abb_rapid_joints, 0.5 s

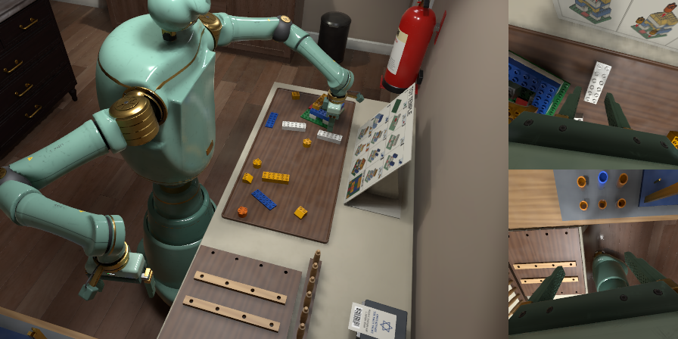R joints 106 131 -96 124 -134 118 -147, 158 -562 225, 0 0 -100, -99 -17 0, 110. L joints 79 51 -94 79 107 -85 -126, 516 357 75, 0 1 -100, -1 -100 -1, 44. Torso joints 363. Base. Camera 546 -927 1091, -18 68 -72, 96 28 2
T_ROB_R: MoveAbsJ [106.3,131.2,-95.6,123.5,-134.1,117.6,-147.0], vmax, fine, tool0;
T_ROB_R: g_MoveTo 110.0;
T_ROB_L: MoveAbsJ [79.3,50.7,-94.2,78.9,107.0,-85.3,-125.9], vmax, fine, tool0;
T_ROB_L: g_MoveTo 43.6;
Set_torso [363.3];
Set_base [0.0,0.0,0.0];

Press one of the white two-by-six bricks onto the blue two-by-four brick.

T_ROB_L: MoveAbsJ [77.0,48.9,-93.7,76.9,104.9,-83.3,-131.6], vmax, fine, tool0;
